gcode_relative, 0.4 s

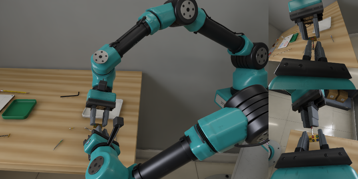R 802 5 162, 29 75 -60, 94 -12 31, 30. L 808 51 152, -7 -98 -17, -73 17 -66, 13. Camera 866 622 664, -25 -81 -52, -95 30 -1

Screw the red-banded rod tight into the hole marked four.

T1 G91 G1 X0.0 Y0.0 Z0.0 A0.0 B0.0 C0.0 S0.0
T2 G91 G1 X0.0 Y0.0 Z0.0 A0.5 B4.9 C0.9 S16.3
